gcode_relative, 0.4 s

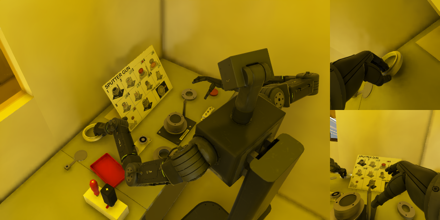R 432 -241 224, 33 69 -65, 89 0 45, 81, tips 13 -10 103, 18 89 104, 3 90 105, -11 90 102, -24 88 86. L 661 235 45, 20 9 -98, -89 -40 -22, 8, tips 12 -28 104, 20 -48 106, 6 -49 105, -8 -34 49, -18 -34 44. Base. Camera -237 588 1249, 50 -44 -75, -66 -75 0

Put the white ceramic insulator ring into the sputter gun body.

T2 G91 G1 X-15.9 Y-6.4 Z10.8 A-0.1 B-0.2 C-2.3 S0.0
T2 M100 (ring) -0.9 -0.9 -0.8
T2 M100 (little) -0.2 -1.0 0.2
